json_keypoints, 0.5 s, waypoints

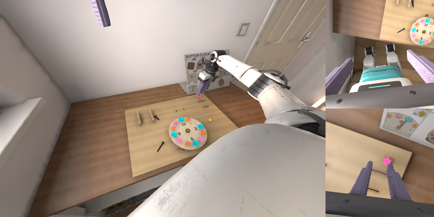R 482 -648 82, 14 0 -99, -12 -99 -2, 35. L 340 -30 531, 0 0 -100, 0 -100 0, 128. Base. Camera 135 -49 542, 57 -43 -70, -60 -80 0
{"right": {"points": [464.6, -647.4, 201.0, 485.3, -620.5, 82.7, 478.5, -674.8, 81.8]}, "left": {"points": [340.0, -29.6, 650.8, 340.2, -103.7, 530.9, 340.1, 44.3, 530.8]}, "base": [0.0, 0.0, 0.000]}

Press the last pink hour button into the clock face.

{"right": {"points": [470.6, -664.6, 187.0, 494.7, -642.3, 68.4, 482.6, -695.7, 68.5]}, "left": {"points": [340.2, -29.5, 650.8, 340.3, -103.5, 530.8, 340.2, 44.5, 530.7]}, "base": [-0.2, 0.0, 0.000]}
